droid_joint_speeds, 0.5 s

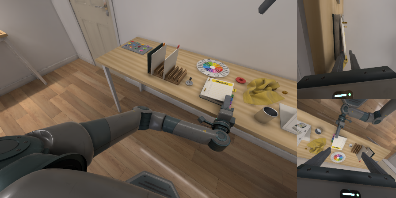R joints 123 41 -75 98 -68 104 -116, 555 -200 435, 27 18 -94, -3 98 18, 128. L joints 50 -7 -89 91 -39 -83 4, 640 -245 45, 97 -23 0, 4 17 99, 22. Torso joints 588. Base. Head 19 49. Camera 129 23 510, 62 21 -76, 32 -95 0

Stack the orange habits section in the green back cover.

[0.00, 0.00, 0.00, 0.00, 0.00, 0.00, 0.00, 0.00, 0.05, 0.19, 0.11, 0.63, 0.13, -0.20, -0.15, 0.83, 0.000, 0.000, 0.000, 0.000, 0.00, 0.00]
